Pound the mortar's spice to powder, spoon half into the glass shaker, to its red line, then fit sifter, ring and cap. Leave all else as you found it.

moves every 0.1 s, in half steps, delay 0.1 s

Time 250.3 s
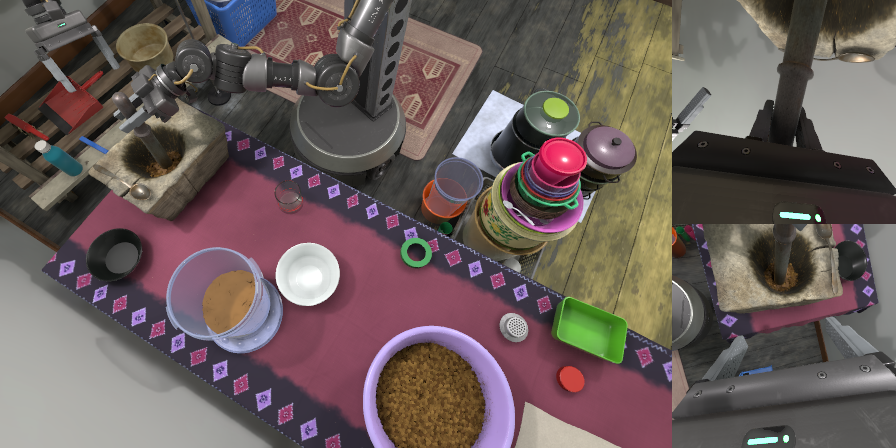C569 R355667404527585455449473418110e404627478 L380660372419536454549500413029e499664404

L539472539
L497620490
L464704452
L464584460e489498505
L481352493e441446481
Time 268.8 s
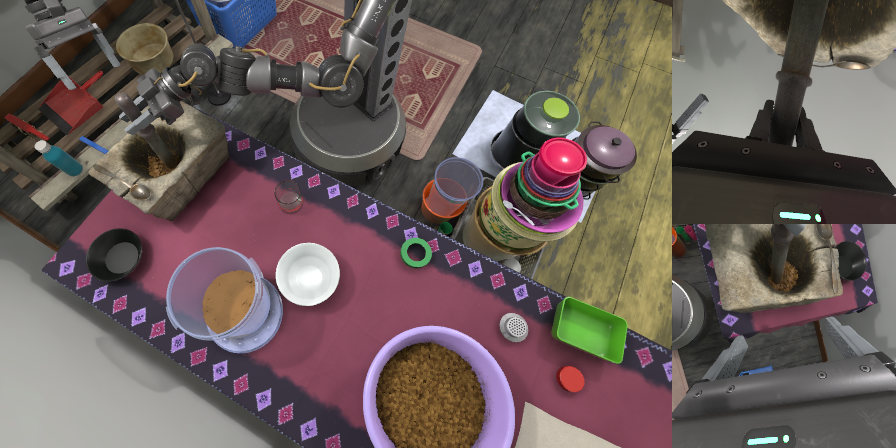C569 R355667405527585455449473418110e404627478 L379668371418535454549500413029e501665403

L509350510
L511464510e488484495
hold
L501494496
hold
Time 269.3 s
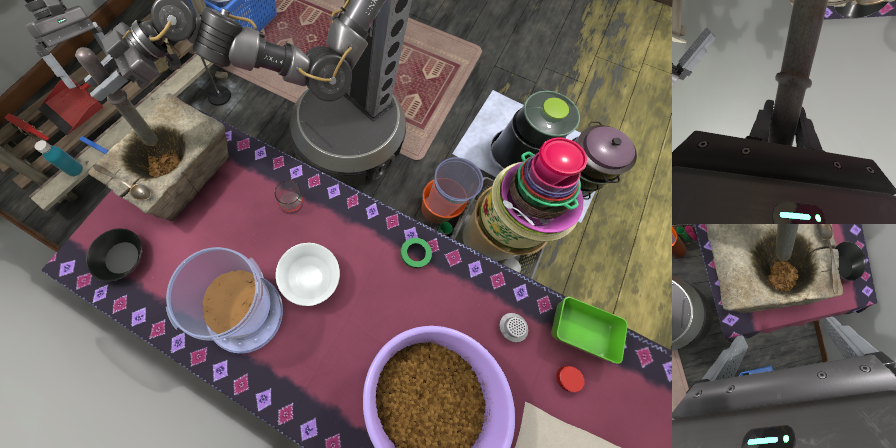C569 R355666406527585455449473418110e404627478 L379639371419535454550500413029e494656399

L501490487
L487492429
L481548408
L492668471
L512690546
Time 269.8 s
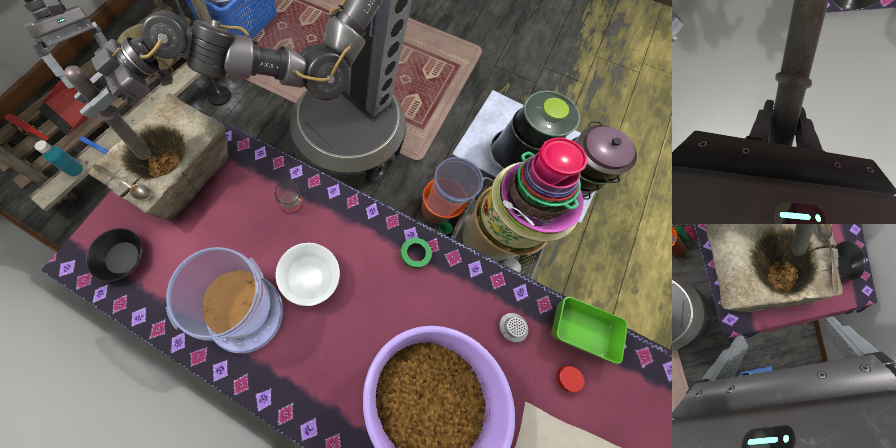C569 R355666406527585455449473418110e404627478 L375641360418534454550501413029e492653398

L522500560
L521300523
L518304504
L515478510e496492493
L508676523e545554521
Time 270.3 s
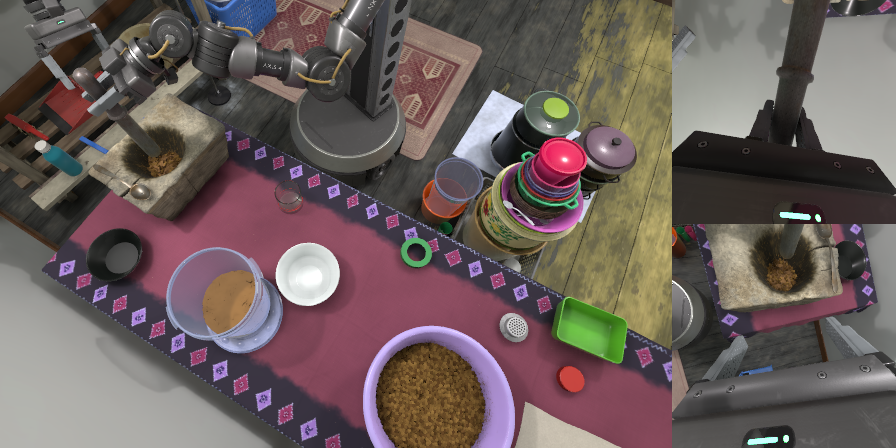C569 R355666406527585455449473418110e404627478 L378639365418535454549500413029e492656400

L495702526e536556534
L464508514e460478513
L432302493e392396483
L423304492
L457470501
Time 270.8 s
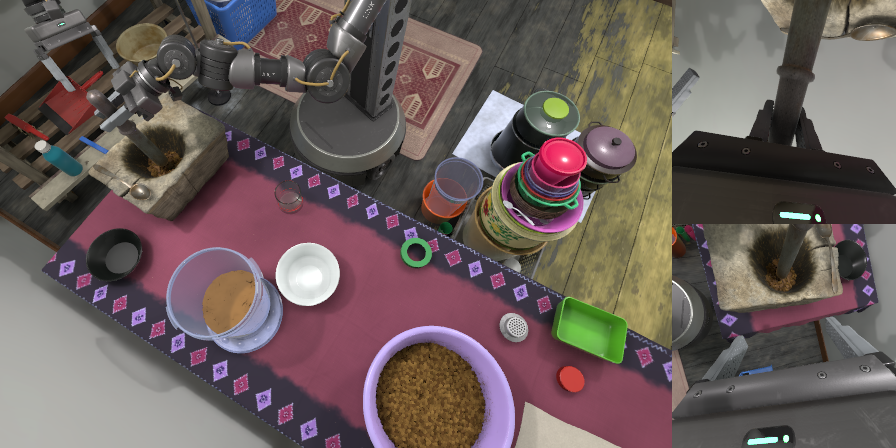C569 R355667405527585455449473418110e404627478 L370650366418534453550500413029e490656402

L522664511
L568688515
L563506510
L525304502e472446466
L505306503
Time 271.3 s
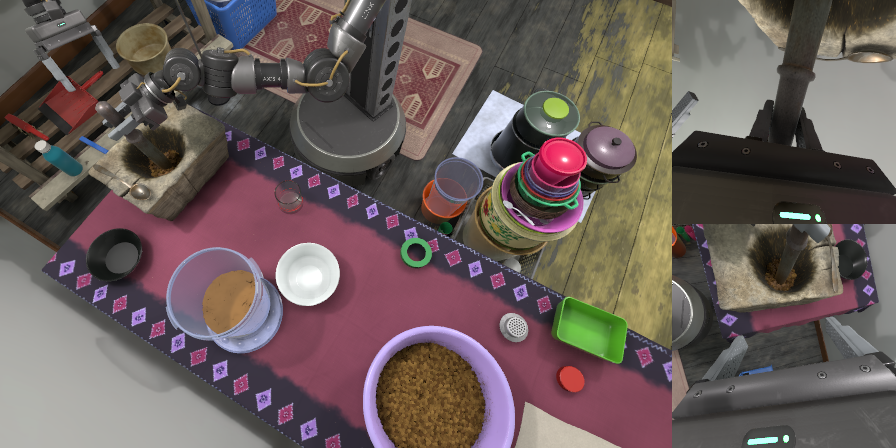C569 R355667404527585455449473418110e404627478 L373664367419536454550500413029e494661404

L511478510
L524674506
L528702511
L499512542
L460306569e415428500
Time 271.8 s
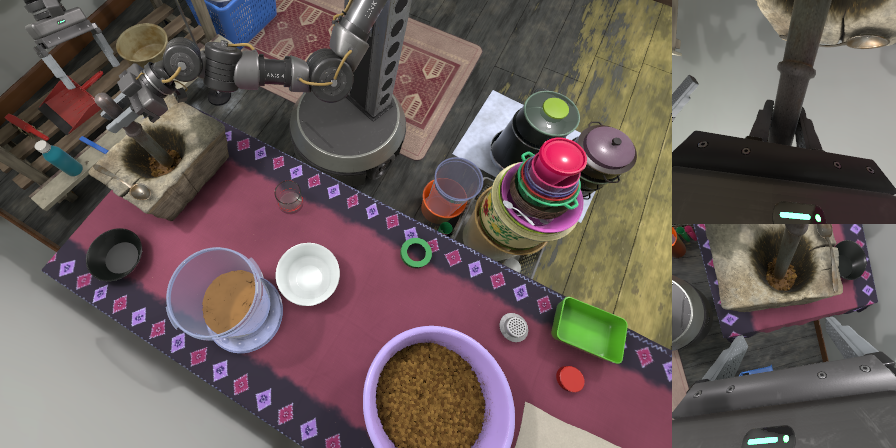C569 R355667405527585455449473418110e404627478 L376667368419535454550500413029e497664404

L445310581
L469466554
L517656493
L554682446
L546508455e529508478
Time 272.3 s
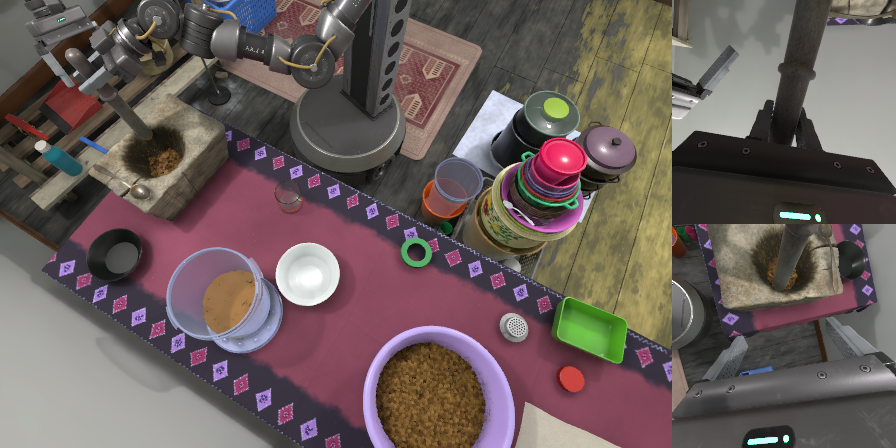C569 R355666407527585454449472418110e404627478 L368650379418534453550499413029e488657406

L509310487e463440469
L490302511
L501468510
L517666485
L535712476
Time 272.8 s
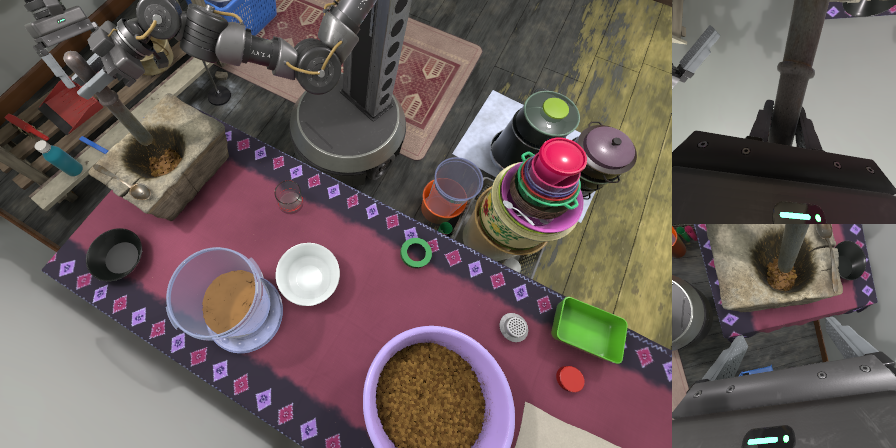C569 R355666407527585454449472418110e404627478 L372641374418535454549500413029e489655402

L542550511e535530501
L533328562e479470483
L530300587e463462487
L526386580
L510566522
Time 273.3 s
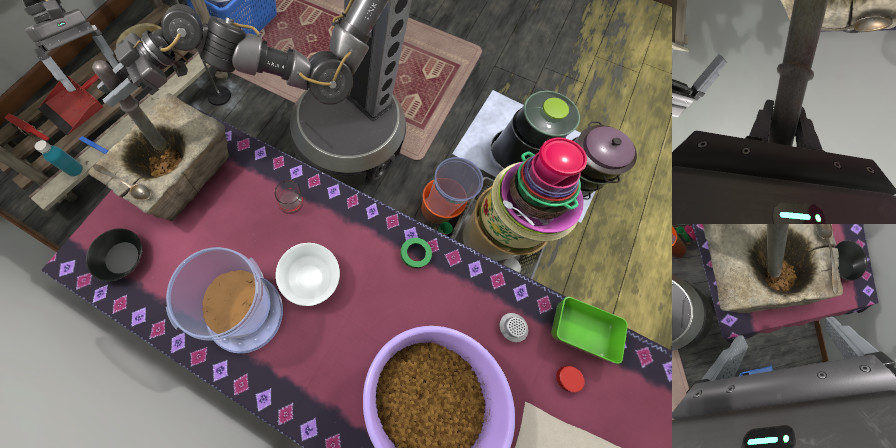C569 R355667405527585455449473418110e404627478 L379644378419535454549500413029e494659402

L491702451
L487642429
L489410468e466460482
L490282511e436430476
L500330523
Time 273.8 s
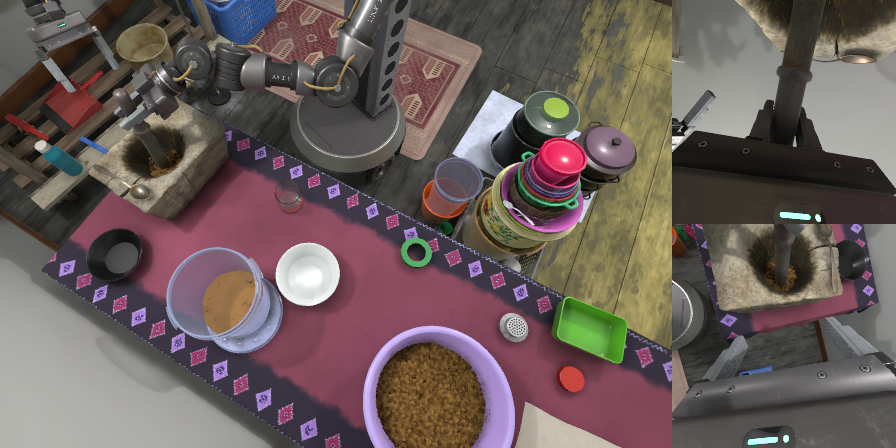C569 R355668404527585456449473418110e404627478 L377660373419536454549499413029e498662402

L502534506
L492700471
L510694460
L543506482e533510483
L568312515e507474463
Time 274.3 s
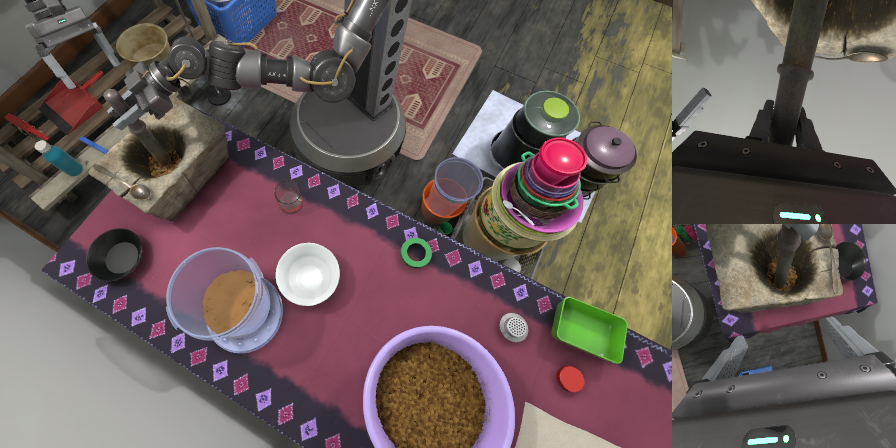C569 R355667405527585455449473418110e404627478 L376667371419535453550500413029e498663403

L580300522e503478472
L577394519
L526562503
L461682486
L438672484
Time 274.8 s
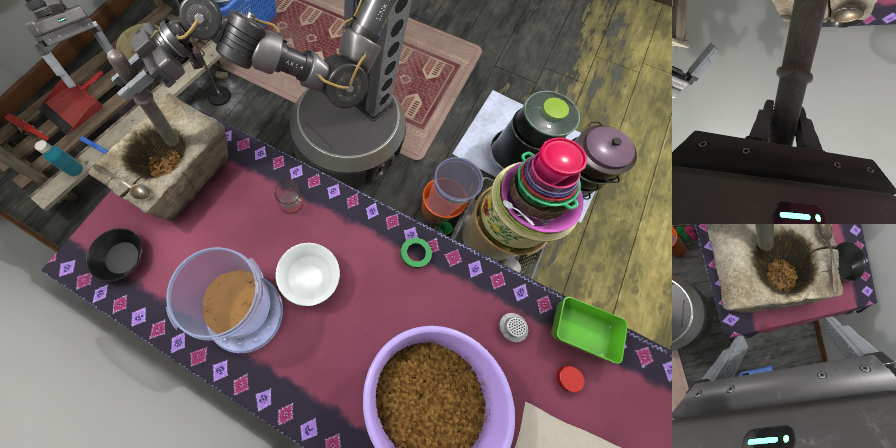C569 R356666406527585455449472418110e404627478 L390644374418535454549501413029e504663399

L463464500
L495290514
L512302522
L509468516
L480652501
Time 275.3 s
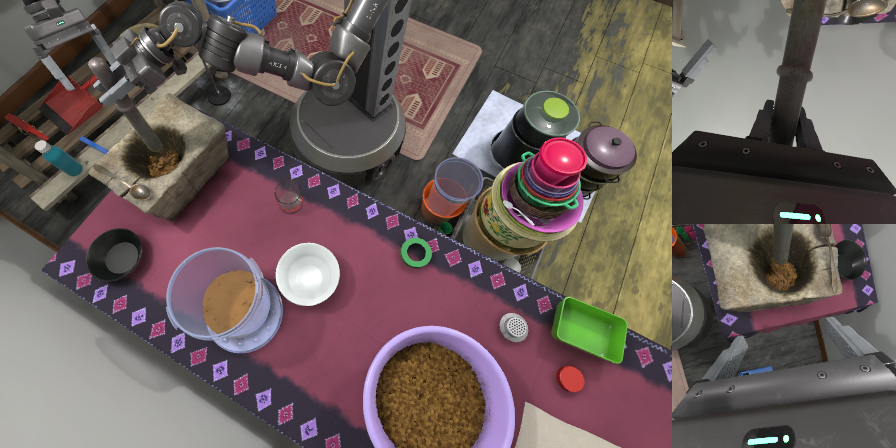C569 R355666406527585455449473418110e404627478 L381640373419535454550500413029e496658400

L470716481e526536520
L504544460e510496485
L543320443e488446449
L563294440e491448451
L550424455
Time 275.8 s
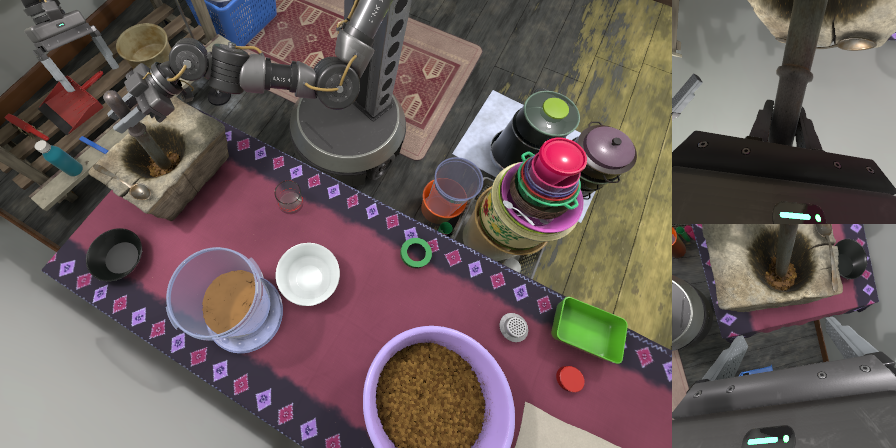C569 R354668405527585455449473418110e404627478 L379653366419535454549501413029e500659398

L501622502
L459704540
L466564552
L495338535
L518284512
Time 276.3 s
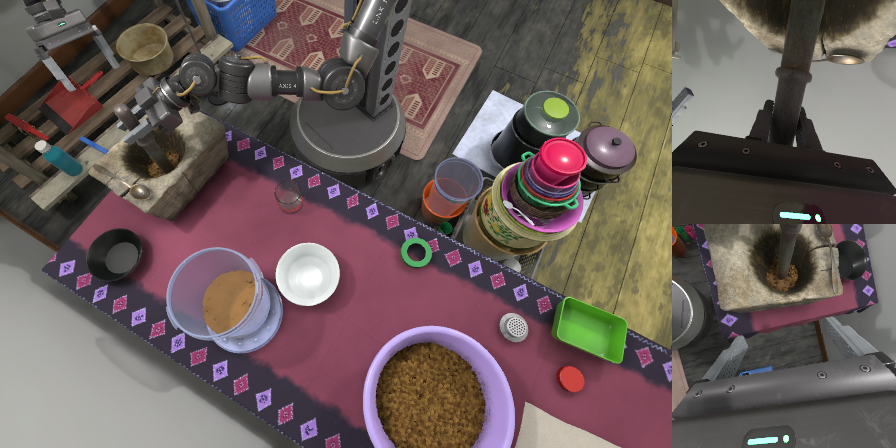C569 R354667405527585455449473418110e404627478 L379666366418535454549502413029e502664401

L520402511
L499622519
L478720525e534550532
L479582522e497510513
L490334509e445442482
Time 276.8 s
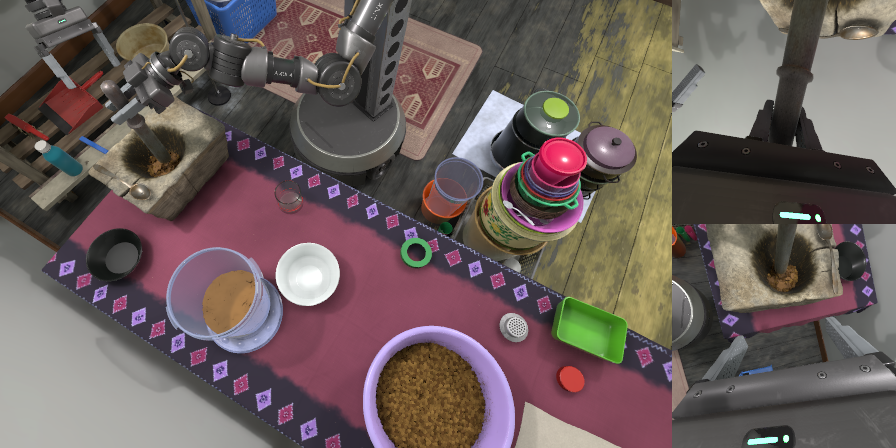C569 R355667405527585455449473418110e404627478 L379663370419535454549501413029e500663402

L502282506
L508380508
L506480507
hold
hold
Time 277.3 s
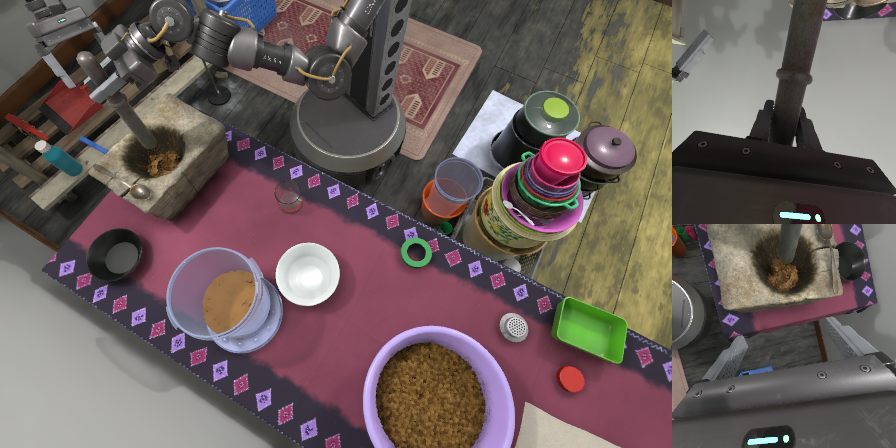C569 R355666406527585455449473418110e404627478 L378640371419535454550500413029e493656399

hold
L488488456
L473516414
L486630448
L518714530
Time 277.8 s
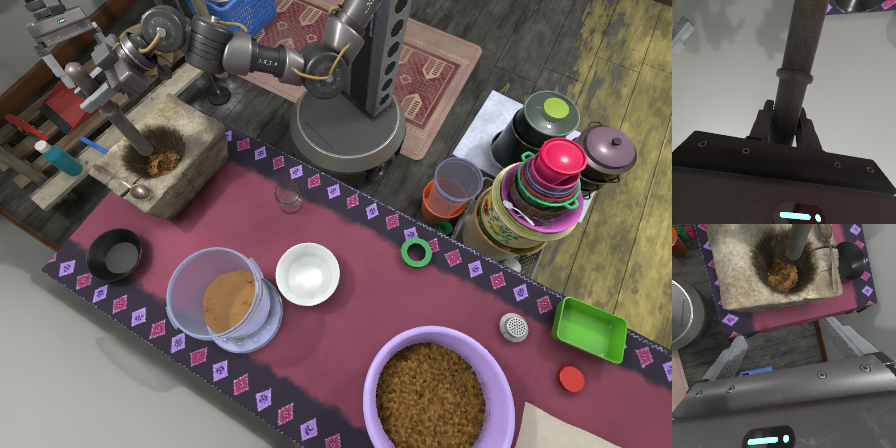C569 R355666406527585455449472418110e404627478 L374640362418535454550500413029e491652398

L534576559e532548520
L527342530e478466481
L515284500e456434466
L513414503
L515628517
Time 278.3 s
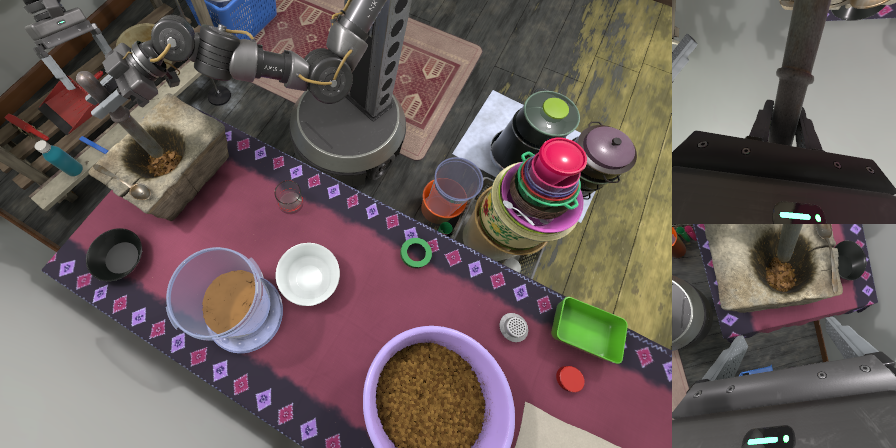C569 R355666406527585455449473418110e404627478 L377640366418534454549500413029e493655399

L510720528
L481586528
L437344513
L419290507
L439408510
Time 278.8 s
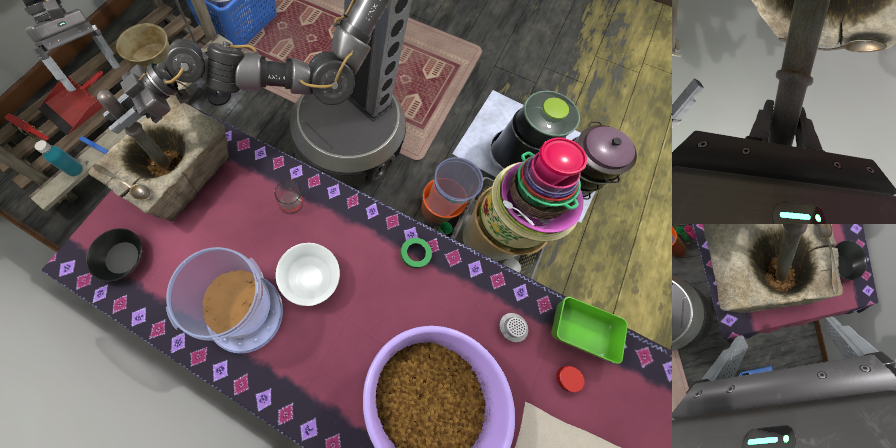C569 R355667405527585455449473418110e404627478 L373654368419534453550500413029e493658403

L505614509e518530512
L563708504e580586514
L572576499e562550492
L536348496e488464472
L504284501e451432472
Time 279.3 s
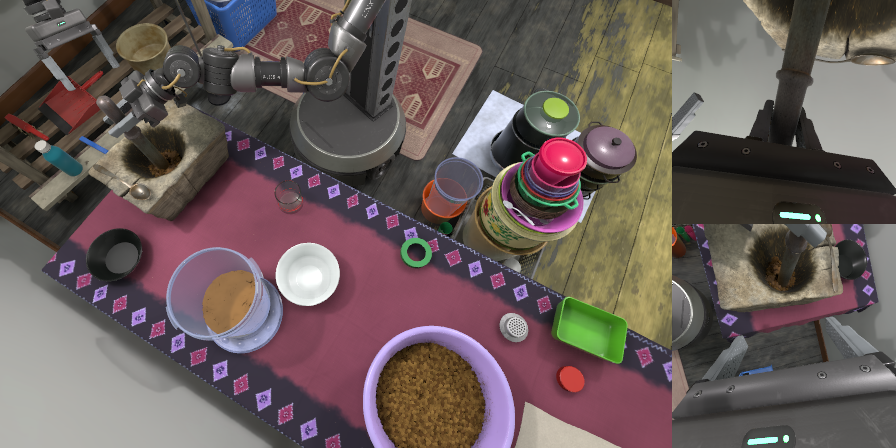C569 R355667405527585455449473418110e404627478 L373666369419536453550499413029e495662404

L504414507
L520626505
L533722501
L520586530
L483346567e440454501
